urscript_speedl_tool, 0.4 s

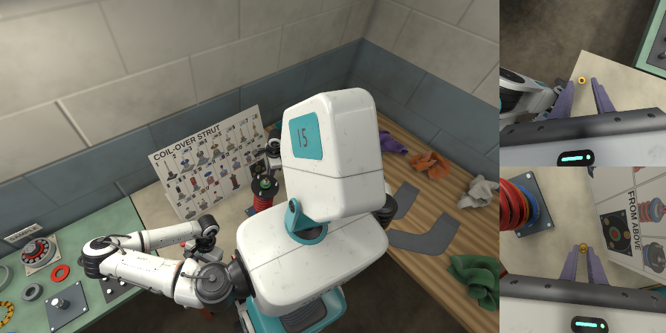R 118 1002 710, 0 100 0, -17 0 98, 19. L -167 1015 248, -18 90 -39, -90 0 43, 38. Base. Camera 1856, 2 80 61, 100 -2 0

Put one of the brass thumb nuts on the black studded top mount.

speedl(in_tool([-0.001, -0.033, -0.231, -0.01, 0.00, -1.41]), a=5) # right
rq_move(237) # right
speedl(in_tool([0.000, 0.000, 0.000, 0.00, 0.00, 0.00]), a=5) # left
rq_move(179) # left
set_base([0.000, 0.000, 0.000])
